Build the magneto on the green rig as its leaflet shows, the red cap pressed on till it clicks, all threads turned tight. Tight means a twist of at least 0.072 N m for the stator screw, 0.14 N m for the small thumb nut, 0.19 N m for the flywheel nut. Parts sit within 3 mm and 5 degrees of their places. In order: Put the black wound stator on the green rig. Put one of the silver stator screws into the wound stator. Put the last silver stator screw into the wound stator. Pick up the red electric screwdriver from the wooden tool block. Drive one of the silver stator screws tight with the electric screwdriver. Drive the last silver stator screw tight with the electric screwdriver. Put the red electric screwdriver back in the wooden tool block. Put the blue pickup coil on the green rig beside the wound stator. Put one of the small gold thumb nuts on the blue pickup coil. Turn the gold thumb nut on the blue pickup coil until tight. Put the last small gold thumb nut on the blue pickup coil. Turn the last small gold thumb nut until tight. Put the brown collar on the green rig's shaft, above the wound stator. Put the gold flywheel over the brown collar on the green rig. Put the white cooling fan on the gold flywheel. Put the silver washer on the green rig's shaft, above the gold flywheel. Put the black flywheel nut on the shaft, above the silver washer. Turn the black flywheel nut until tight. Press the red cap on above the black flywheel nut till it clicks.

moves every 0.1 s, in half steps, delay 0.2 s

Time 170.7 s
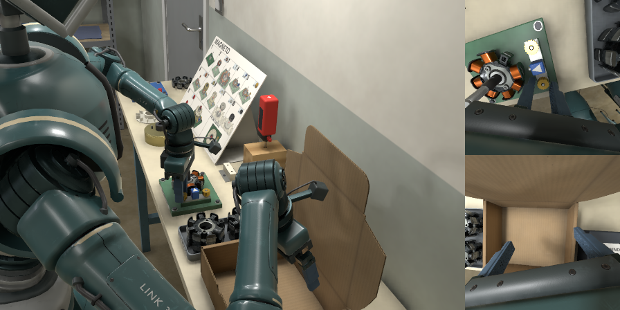C530 R530651407531593521556500417110e503621324 L474677496501600500483500401024e418610546

L500480500500502500500
L502462499500504500500
L514456496500516496500
L532460493498532490513
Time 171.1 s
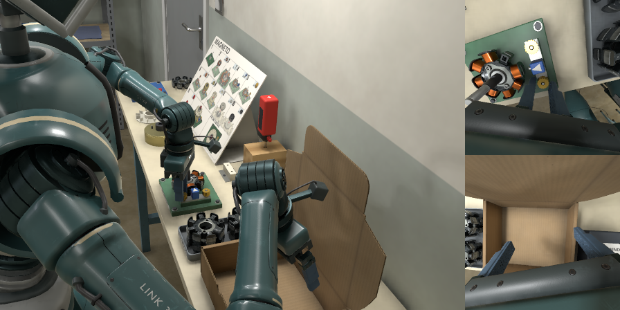C530 R530651407531593521556500417110e503621324 L474675496502600500482500402024e418609546

L561470484494544487500e529490501
L587478479491550484500
L610484476490552482500
L620488476488554483500
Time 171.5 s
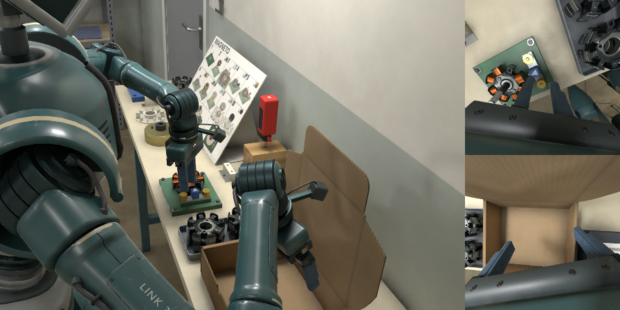C530 R530651407531593521556500417110e503621324 L481667494508600498462501407036e422607547

L623490477485556487500
L621492478484556488500
L618496475482556488500
L611498473482556488500
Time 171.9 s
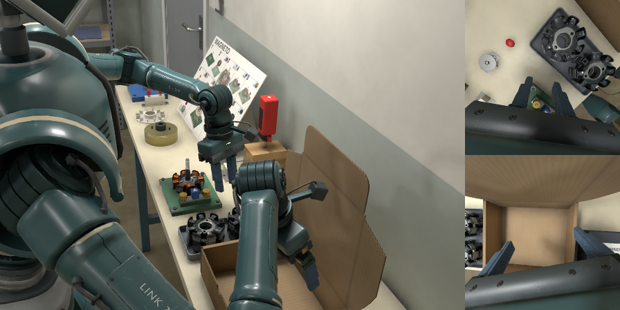C530 R530651407531593521556500417110e503620324 L505664489515598484429499430037e436609542

L601504467481556491500
L592512460482556495500
L578522453484556494500
L562530447485552496500
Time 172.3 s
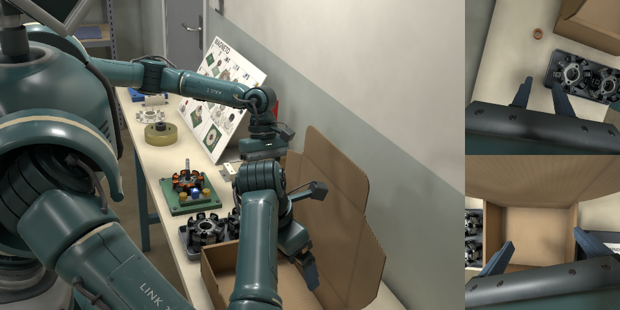C530 R530651407531593521556500417110e503620324 L529663483511593466406498465037e454611531

L543538448488544497500
L529538452490538498500
L515536460493530499500
L508528468495522498500
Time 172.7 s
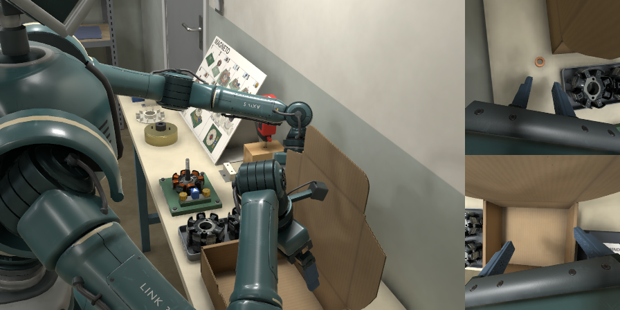C530 R530651407531593521556500417110e503620324 L543669472498589454400499502037e471613512

L502518484
hold
L501500502500500500500
L500500500
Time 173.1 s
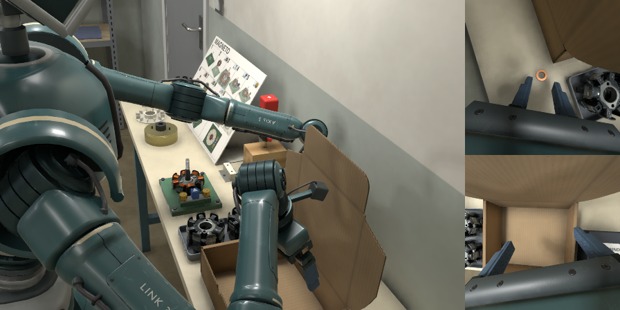C530 R530651407531593521556500417110e503620324 L545675466490587451402500519037e477614499

hold
L499504498
L498518486
L498532470
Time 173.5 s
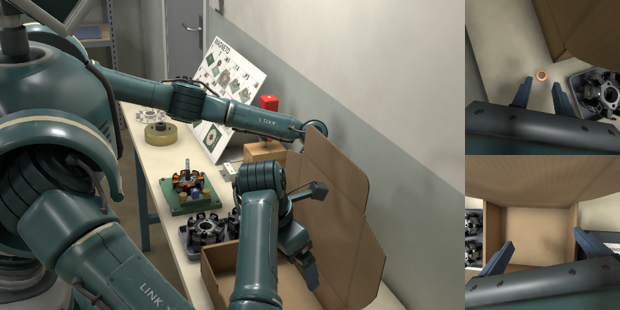C530 R530651407531593521556500417110e503620324 L545675466490587451402500519037e477614499

L498536470
L497532479
L499520492
hold
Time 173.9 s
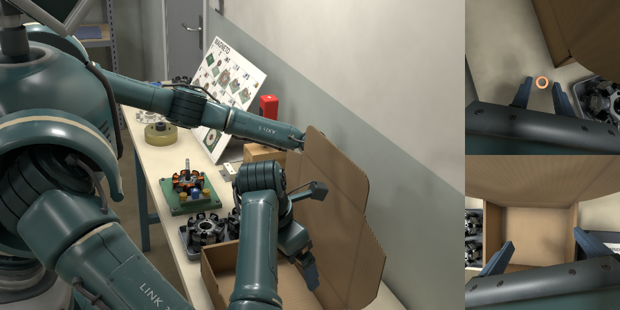C530 R530651407531593521556500417110e503620324 L545680461490587451402500519037e477616495

L500500500
hold
L500500500500500500476
hold
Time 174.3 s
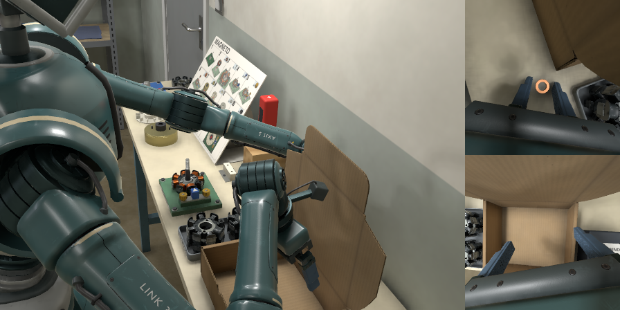C530 R530651407531593521556500417110e503620324 L544683460490587451402500519037e477617493

hold
hold
hold
hold
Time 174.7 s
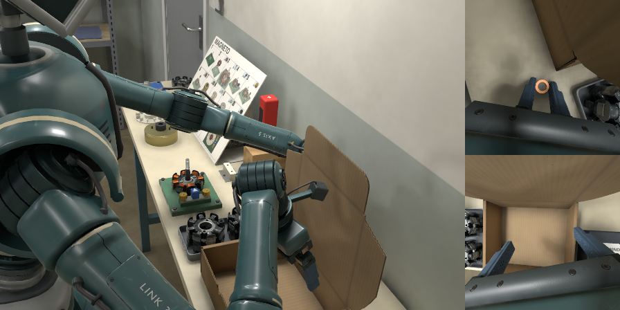C530 R530651407531593521556500417110e503620324 L544683460490587451402500519024e477617493

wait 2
L501484502500496500500
L502468504500492500500
L503464512500478500500
L505468522497464499500
L499464538497452499500
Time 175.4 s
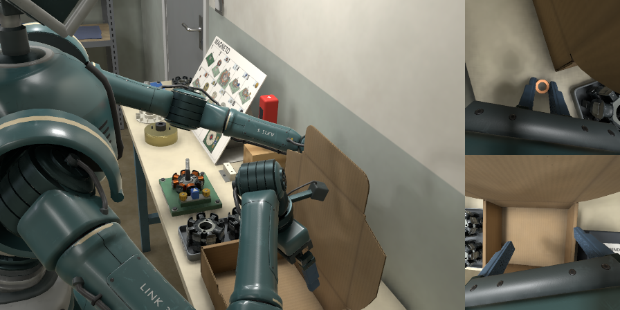C530 R530651407531593521556500417110e503620324 L545680460492587451401500516024e476616497

L492454547498444501500
L478450549498440501500
L465452544500438500500
L450456535501436502500
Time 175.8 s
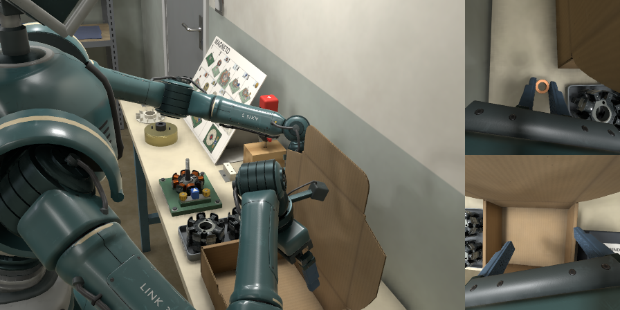C530 R530651407531593521556500417110e503620324 L545671467509586450401500483024e467617514

L440460528501436502500
L434466524499436503500
L433468521499436503500
L436468524501434502500
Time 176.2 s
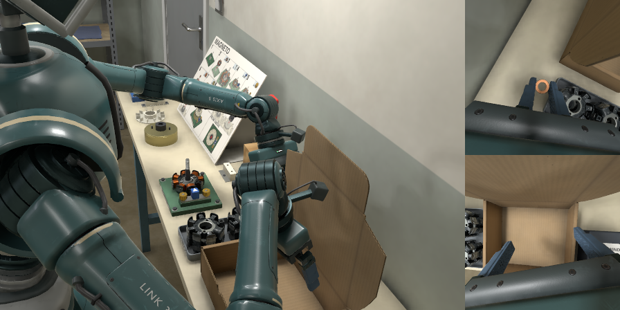C530 R530651407531593521556500417110e503620324 L535662476531586460420501440024e451614532

L440466528501434502500
L445466535500438500500
L452468541500440500500
L460472537501448502500
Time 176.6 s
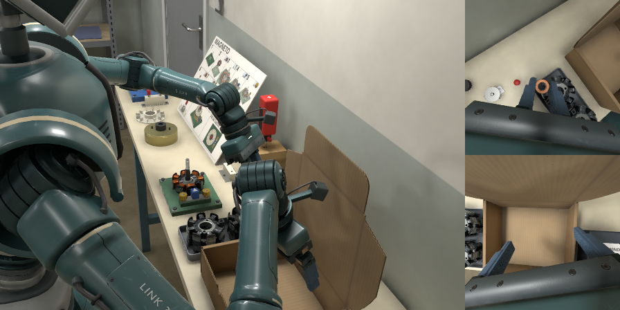C530 R530651407531593521556500417110e503620324 L521655482546586479457501410024e438611541

L465474530499456503500
L470480522500466500500
L475488513500474500500
L487494506500486500500
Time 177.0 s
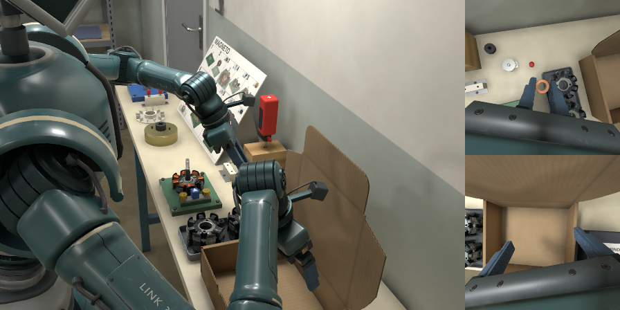C530 R530651407531593521556500417110e503620324 L512648489550587497495500400024e431609544

L496498502
hold
hold
B500501501
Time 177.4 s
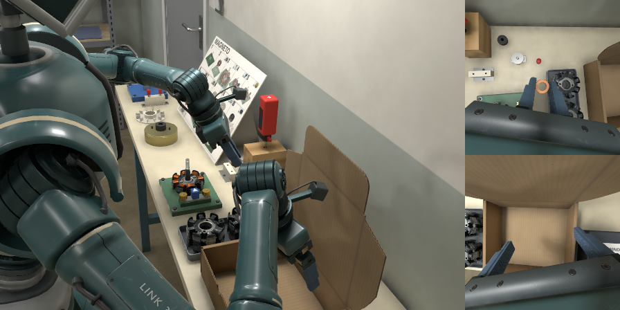C530 R530651407531593521556500417110e503620324 L508647491550586504507500400024e430608544

B498506504
B496512509
B494519514
B493525518
B492529521
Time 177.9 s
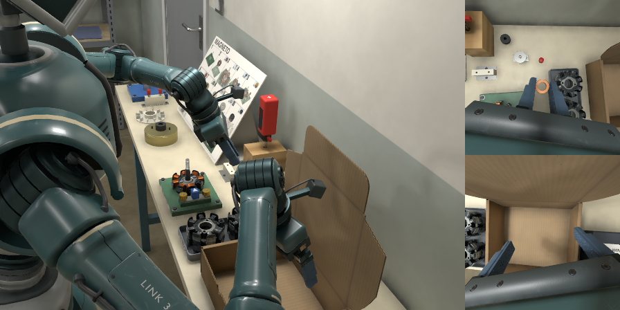C530 R528651410531593522557500418110e502620327 L506647494550586504508500400024e427609546

B491532523
B490534525
B489535526
B489534525
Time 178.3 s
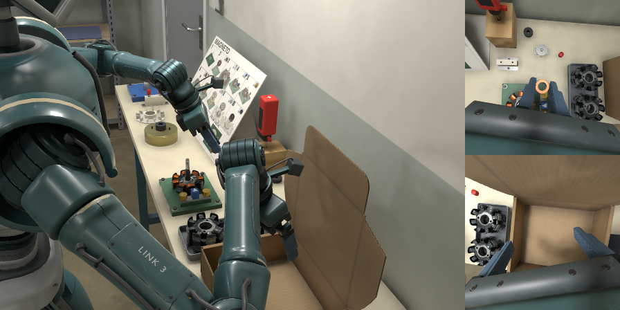C530 R521651427530593523562500421110e500620342 L494647510550586507514500401024e412608557

B490532524
B491530522
B492526519
B494521515
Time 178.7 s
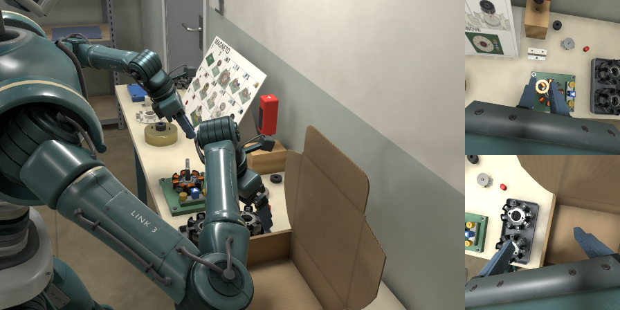C530 R510651448528593525567500426110e496620361 L477647528549586511521500402024e392608568

B496515511
B498508506
B500504503
B506507507
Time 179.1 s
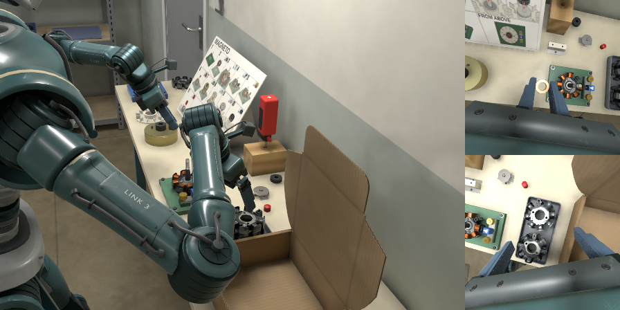C530 R503651460527593527571500429110e493620373 L465647539549586513526500403024e379608575

B513515514
B518522519
B519524520
B515520516
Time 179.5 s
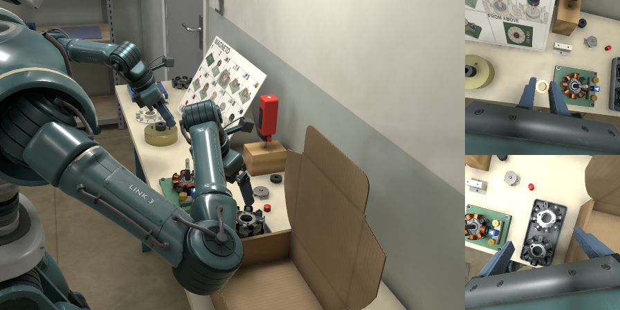C530 R503651466526593528573500431110e495620380 L464646544548586515528501404024e376609579

B508511509
hold
hold
hold
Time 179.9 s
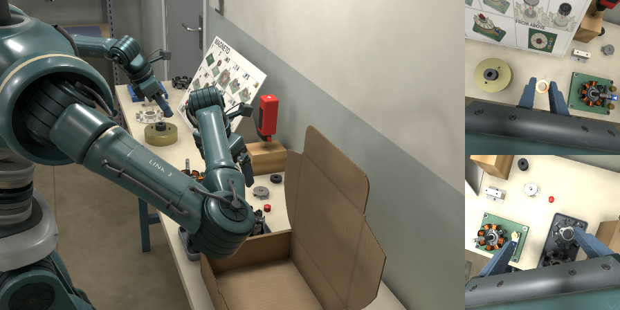C530 R503651483525593528576500435110e499621395 L460647559548586516532500405024e371608589

hold
hold
L500500500
hold
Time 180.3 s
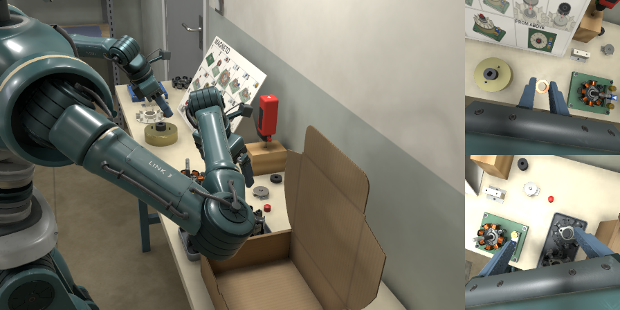C530 R503651482525593529576500435110e499620395 L460647558548586517532500405024e371608588

hold
L508502479500508500500
L518504455500516500500
L527506436500520500500
L531506425500524500500
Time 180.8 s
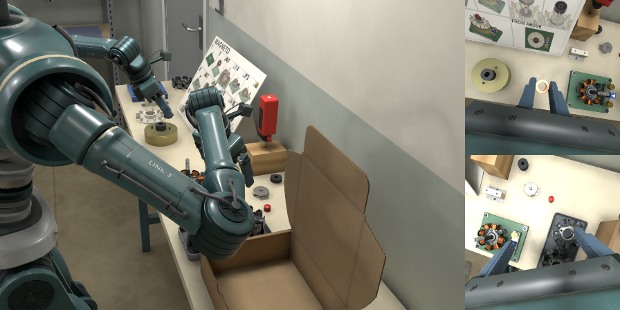C530 R503651482525593529576500435110e499620395 L461647555548586515529500404024e372609588

L536508412500530500500
L539510404500534500500
L539512404497534499500
L535514410497532499500e564512472
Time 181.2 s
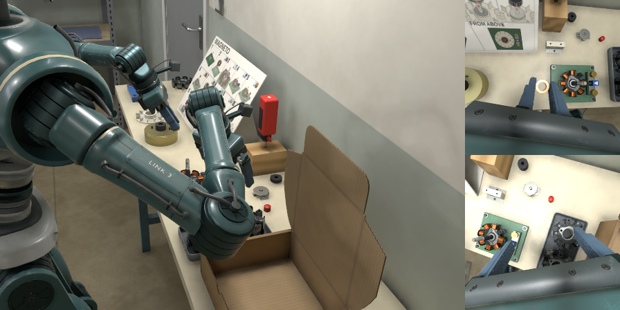C530 R503651482525593528576500435110e499620395 L468649538550587505509501400024e384613585

L530516424500526500500
L526518439500522500500
L518522457500516500500
L511522475500510500500
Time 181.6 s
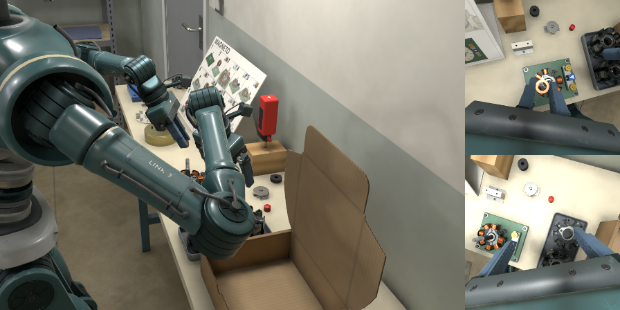C530 R503651482525593529576500435110e499620395 L476652520550587494488500401024e398617579

L504514489
L500506496
hold
hold
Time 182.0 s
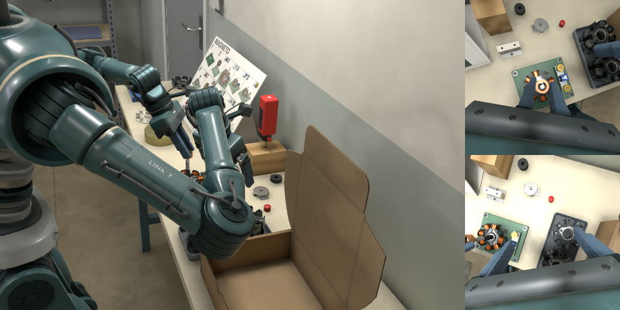C530 R503651482525593529576500435110e499620395 L478656515549587491481500402024e402619576

hold
L501502497499500498500
L501516497
L499532498
L498546501
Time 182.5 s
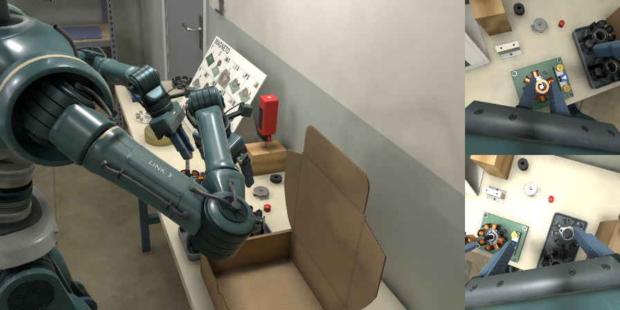C530 R503651482525593529576500435110e499620395 L478656515550586491481500402024e402620576

L500554500
L500552500
L500542500
L500524500
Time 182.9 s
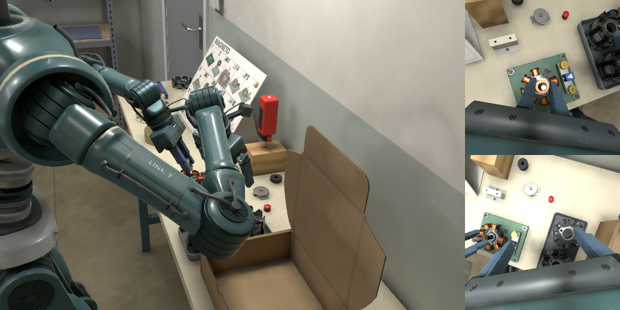C530 R503651482525593529576500435110e499620395 L478667515550586491481500402024e400624575

hold
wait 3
L500500500
L500504500501500502500
L500508500
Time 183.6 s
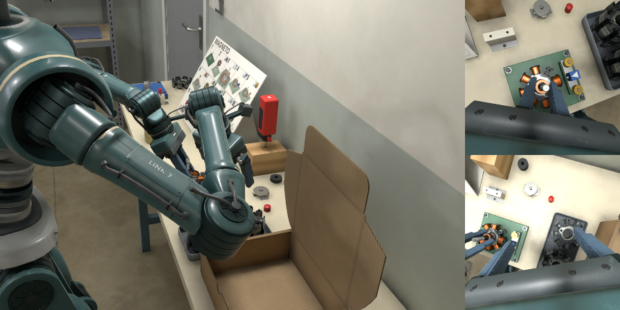C530 R503651482525593529576500435110e499620395 L478671515550586491481500402023e398626574

L499510498
L499512498
L500508500
L500506500
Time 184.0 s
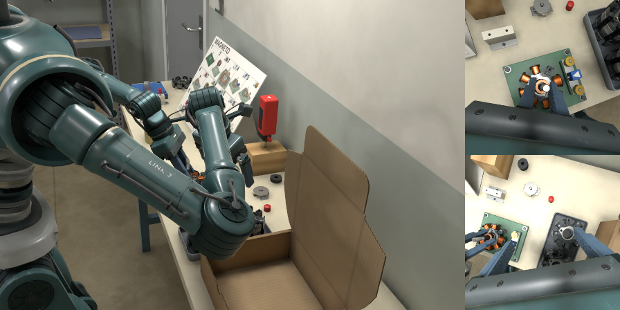C530 R503651482525593529576500435110e499620395 L478672515549587491481501402023e398627573

L500508500
L500510500
L500500500
hold
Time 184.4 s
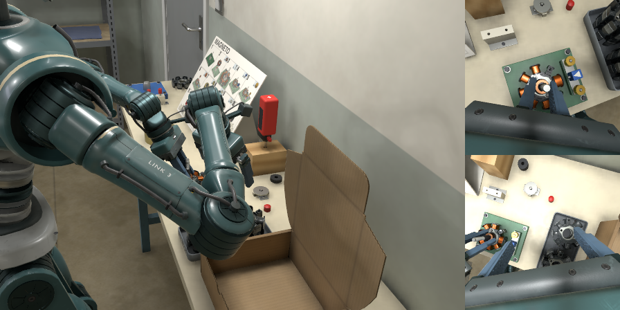C530 R503651482525593529576500435110e499620395 L478673515550586491481501402023e398627573

hold
hold
hold
hold
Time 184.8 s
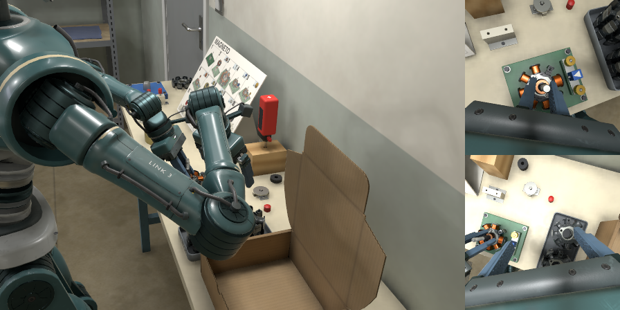C530 R503651482525593529576500435110e499620395 L478673515549587491481500402023e398627573

L500500500500500500510
L500500500500500500508
hold
hold
L500494500
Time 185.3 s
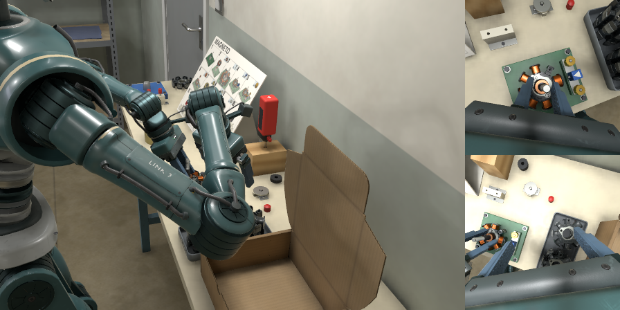C530 R503651482525593529576500435110e499620395 L478673515549587491481500402032e398627573

L496476500501496502500
L482464510499486503516
L456470528499476503500
L434482553500466504500
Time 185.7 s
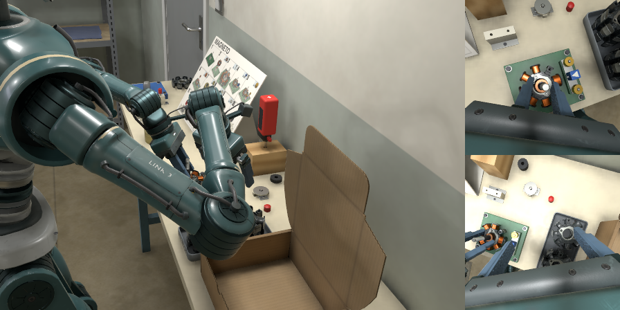C530 R503651482525593529576500435110e499620395 L477670515548587492484500401031e399626573

L427488582500460504500
L438492608500458504500
L451496624500460504500e412462538
L461498631500460504500
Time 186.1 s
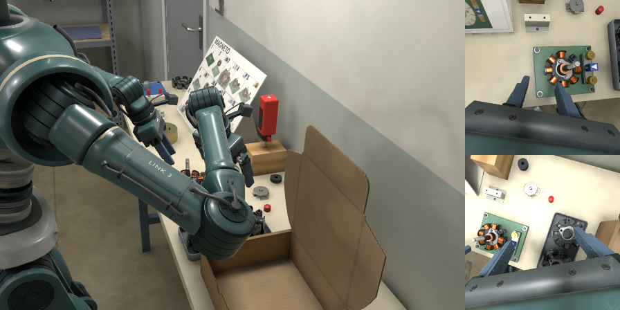C530 R503651482525593529576500435110e499620395 L463666529547588504510499400047e388625579

L469498634500462504500
L468498632500462504500
L466498626501462502500
L463498615501466502500
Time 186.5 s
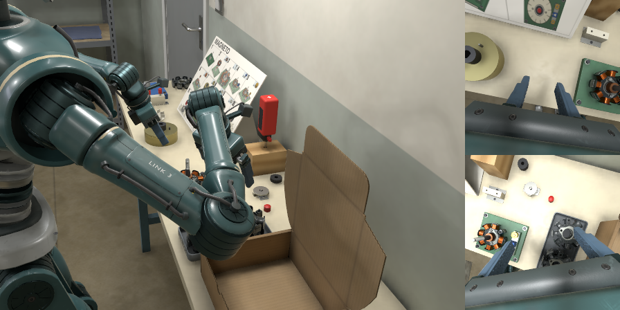C530 R503651482525593529576500435110e499621395 L455665557541590516538499407047e370617586

L464498598499470503500
L472498582499476503500
L480500563501482502500e482476504
L486500543501488502500e490484502
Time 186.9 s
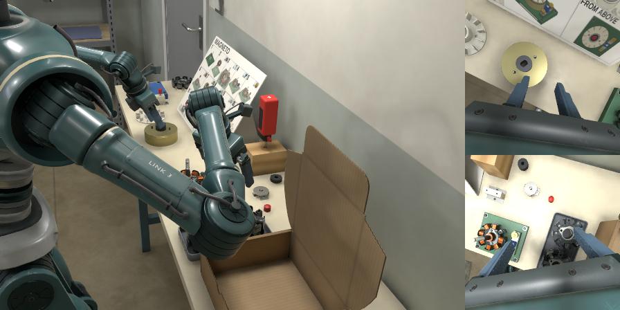C530 R503651482525593529576500435110e499621395 L448664580535590525559499419047e358610587

L494500520500494500500
L498500505
hold
hold
